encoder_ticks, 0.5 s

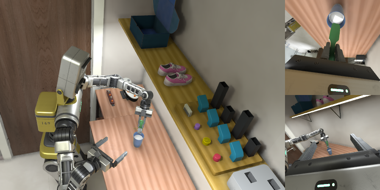R joints 11 54 62 119 -58 88 -13, 300 -360 1301, 68 73 -7, 73 -68 2, 110. L joints 71 27 -64 80 -85 86 124, 495 51 986, -12 -48 -87, 97 -25 0, 17. Torso joints 438. Base. Camera 226 -1117 2315, 15 73 -66, 99 -8 14
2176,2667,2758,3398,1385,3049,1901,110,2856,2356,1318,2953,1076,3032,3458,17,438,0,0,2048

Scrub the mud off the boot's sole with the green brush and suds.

2176,2667,2758,3397,1385,3049,1900,110,2854,2358,1321,2947,1081,3031,3457,0,438,0,0,2048
